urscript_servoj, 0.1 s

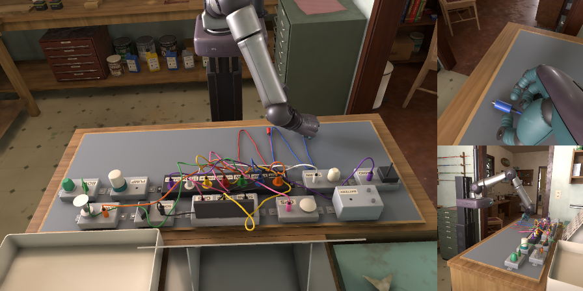R joints -8 70 17 80 33 54 -89, 419 276 935, -53 -4 -85, -3 100 -3, 12, tips 18 28 106, 17 66 107, 6 43 74, -10 40 66, -21 39 60. Torso joints 861. Base. Camera 1318 32 1708, -73 -5 -68, 0 100 -6
servoj([-0.1413, 1.2217, 0.2947, 1.3913, 0.5746, 0.9512, -1.5510])
rq_move(224)
set_thumb([0.018, 0.028, 0.106])
set_index([0.017, 0.066, 0.107])
set_middle([0.006, 0.043, 0.074])
set_ring([-0.010, 0.040, 0.066])
set_little([-0.021, 0.039, 0.060])
set_torso([0.861])
set_base([0.000, 0.000, 0.0000])

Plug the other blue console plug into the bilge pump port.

servoj([-0.0951, 1.2656, 0.3374, 1.4239, 0.6295, 0.8782, -1.6036])
rq_move(223)
set_thumb([0.018, 0.027, 0.106])
